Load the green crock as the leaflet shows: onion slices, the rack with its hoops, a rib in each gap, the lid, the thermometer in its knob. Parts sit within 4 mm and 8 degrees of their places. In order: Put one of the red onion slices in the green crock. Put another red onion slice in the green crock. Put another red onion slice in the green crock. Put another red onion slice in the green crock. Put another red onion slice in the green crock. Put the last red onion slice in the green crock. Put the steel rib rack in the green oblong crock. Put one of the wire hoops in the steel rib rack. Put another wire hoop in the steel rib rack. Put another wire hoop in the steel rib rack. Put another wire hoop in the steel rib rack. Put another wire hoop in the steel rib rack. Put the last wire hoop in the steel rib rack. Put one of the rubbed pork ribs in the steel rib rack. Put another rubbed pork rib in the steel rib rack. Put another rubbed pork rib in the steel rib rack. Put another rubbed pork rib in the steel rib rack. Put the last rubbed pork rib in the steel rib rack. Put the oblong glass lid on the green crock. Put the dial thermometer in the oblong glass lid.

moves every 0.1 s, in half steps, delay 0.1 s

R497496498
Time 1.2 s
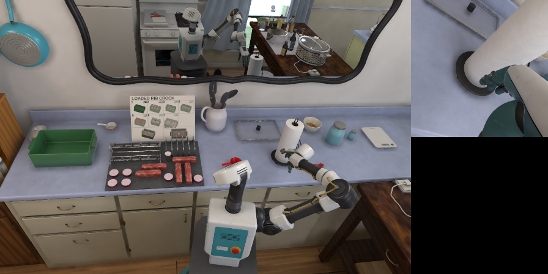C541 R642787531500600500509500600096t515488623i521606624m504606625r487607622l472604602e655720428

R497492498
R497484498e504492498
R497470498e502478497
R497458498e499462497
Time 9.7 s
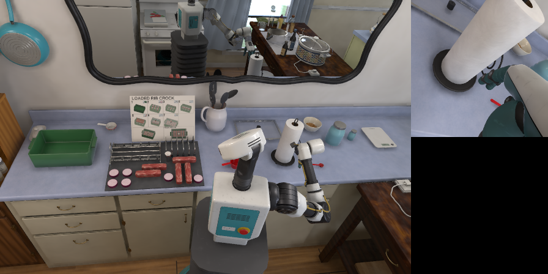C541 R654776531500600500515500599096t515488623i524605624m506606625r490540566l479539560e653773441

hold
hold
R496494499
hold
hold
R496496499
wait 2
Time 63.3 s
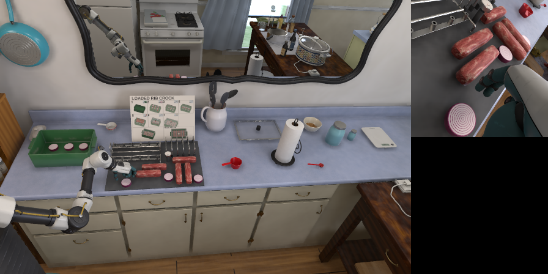C541 R412808510499600500591500542073t515503624i524591626m507591626r490540566l479539560e380773419

R498512499
hold
hold
hold
hold
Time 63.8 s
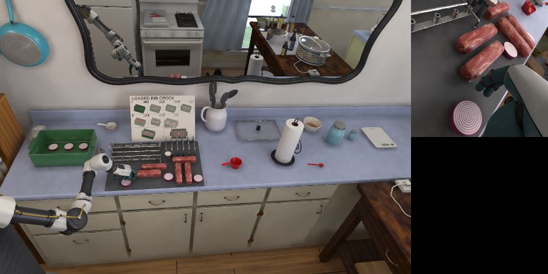C541 R412812510500600500591500542073t515503624i524591626m507591626r490540566l479539560e378775419

hold
R497496501
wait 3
R500512500t500513500i500490500m500488500
R502526501
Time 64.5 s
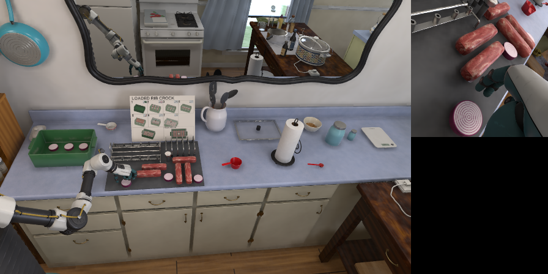C541 R412812510500600500591500542072t515503624i524591626m507591626r490540566l479539560e377775419

R500536500t500512500i500490500m500488500
R498530499t500503500
R498520499t500498500i500495500m500496500
Rt500506499i499497499m500496499
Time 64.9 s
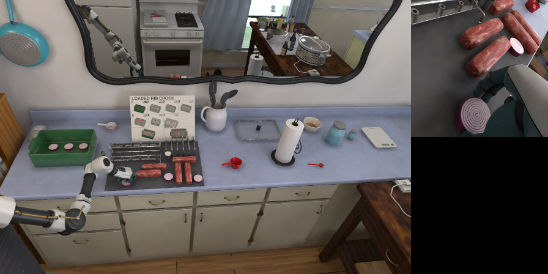C541 R412818510500600500591500542050t515514624i524579626m507579626r490540566l479539560e375778420

Rt501522496i499491498m500490497r500501498l500500498
Rt502536491i499486497m499484495r500500497l501500497
Rt503538490i499484497m499482495r500500497
Ri498483497m499481495r500500497l501501497
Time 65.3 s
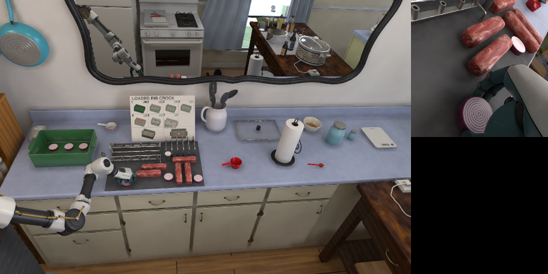C541 R412819510500600500591500542046t516516624i524576625m506577625r490540564l479539558e374778420

Rt502533491i498485497m500482495r500500497
R498496499t501528493i499487498m500484496r500500497l500500498
R498478499t501523496i499490499m500487497r500500497l500500498
R498454499t500519497i499492499m500489498l500500498
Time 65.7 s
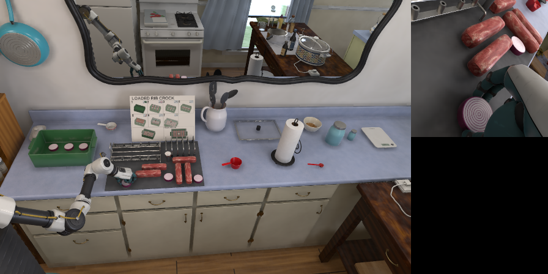C541 R412819510500600500591500542046t515516624i524576625m506577625r490540560l479540555e374778420

R498420499t500516498i499494499m500490498r500501497l500501498
R496396499t500513498i500495499m500492498l500501498
R488380504501496498500t501512498i500496499m500493498
R475386512498492499500t501514498i499495499m500492498r499501499l500501499
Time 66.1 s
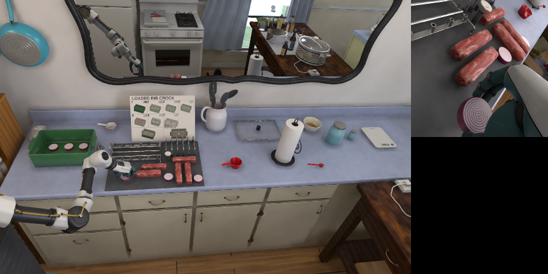C541 R412803510500600500591500542047t515515624i524576625m506578626r490541557l478541552e380773420

R449408528498482499500t501519497i499493499m500489497
R423436544500472500500t501524496i499490499m500487497r500502499
R404468555500464500500t501526495
R396486559500460500500t501525495m499486496
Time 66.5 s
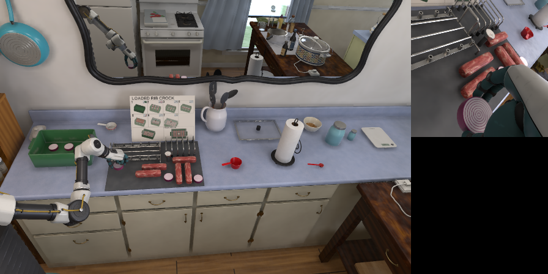C541 R401788516501600500584499555047t515515624i524576625m507578626r490542556l478542551e378771427

R395496561500460500500t501523495m499487496
R396498559500460500500t501521496i499491498
R396498559500460500500t501520496m500488497
R394496558500460500500t501519497i499492499
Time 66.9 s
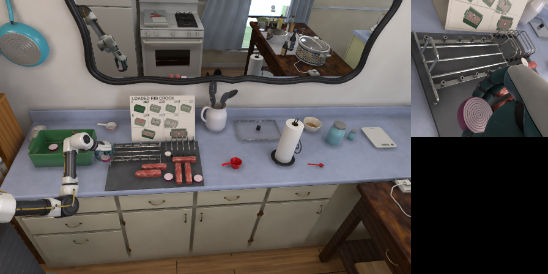C541 R381787529500600500566500575046t515515624i524576625m506577625r490543556l478542551e361778439

R394496558500460500500m500489497
R394496558500460500500
R397496558500460500500
R397496558502460501500
